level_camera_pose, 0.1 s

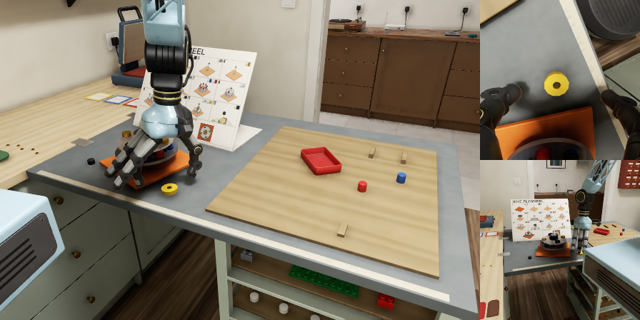R -182 420 713, -10 99 -7, -83 -12 -54, 106, tips 0 -64 177, 30 124 157, 0 66 178, -30 125 157. Camera 474, -1 48 88, 100 2 0
R455605428490599493417488446106t500500500i500500500m500500500r500500500

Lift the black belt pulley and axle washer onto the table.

R455605428490599493417488446152t500475500m500523500r500499500
